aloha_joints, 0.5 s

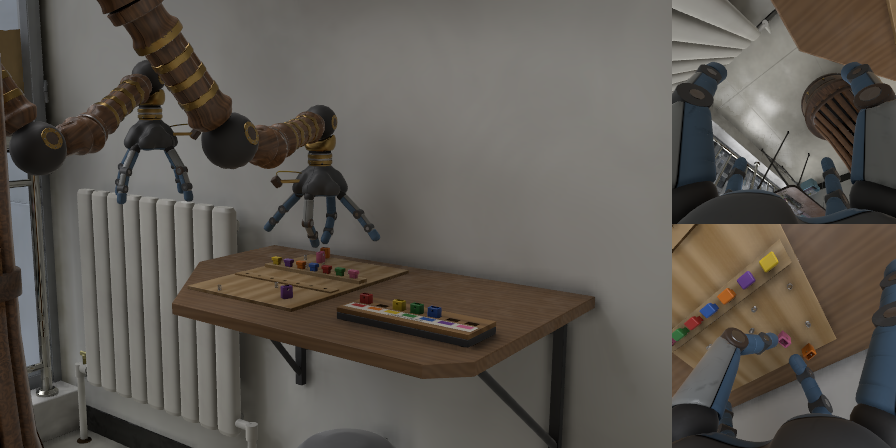R joints 28 32 -36 72 18 -98 4, 740 -308 68, 0 0 -100, 100 4 0, 30, tips 0 -25 179, 146 0 158, 0 25 179, -145 0 158. L joints -68 29 66 107 -29 -116 81, 592 85 175, 0 0 -100, 0 -100 0, 195, tips 0 110 179, 110 0 179, 0 -110 179, -110 0 179. Torso joints 519. Camera -939 -1260 432, 87 47 -17, 48 -88 0
[-1.184, 0.499, 1.157, 1.863, -0.508, -2.020, 1.409, 1.00, 0.000, 0.110, 0.179, 0.110, 0.000, 0.179, 0.000, -0.110, 0.179, -0.110, 0.000, 0.179, 0.487, 0.551, -0.632, 1.263, 0.317, -1.714, 0.073, 0.15, 0.000, -0.025, 0.179, 0.146, 0.000, 0.158, 0.000, 0.025, 0.179, -0.145, 0.000, 0.158, 0.519]

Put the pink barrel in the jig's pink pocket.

[-1.184, 0.499, 1.157, 1.863, -0.508, -2.021, 1.409, 1.00, 0.000, 0.110, 0.179, 0.110, 0.000, 0.179, 0.000, -0.110, 0.179, -0.110, 0.000, 0.179, 0.476, 0.545, -0.630, 1.203, 0.310, -1.651, 0.064, 0.12, 0.000, -0.021, 0.179, 0.145, 0.000, 0.158, 0.000, 0.021, 0.179, -0.145, 0.000, 0.158, 0.519]
